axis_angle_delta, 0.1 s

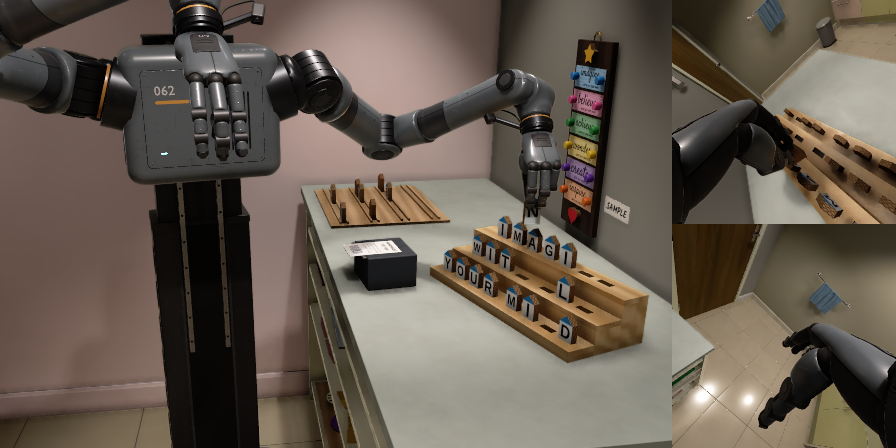R 504 -20 1239, 0 0 -100, 100 0 0, 96, tips 17 -13 122, 29 106 123, 6 107 125, -18 107 121. L 245 620 1029, 0 0 -100, -96 28 0, 7, tips 16 -34 123, 24 -58 125, 6 -58 125, -13 -42 56. Base. Camera 1372 -140 1400, -91 28 -30, 30 95 -1

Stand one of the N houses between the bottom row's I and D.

right position: 0.1 0.0 0.0; thumb: 0.0 0.0 0.0
left position: 1.5 -0.7 -0.4; rotation: 0.00 0.00 -1.00 4.8; gripper: 0.0; thumb: 0.4 -2.6 -1.1; index: -0.1 1.4 -0.6; middle: 0.0 1.2 -0.6; ring: 0.0 0.0 0.0
base: 0.0 0.0 0.0
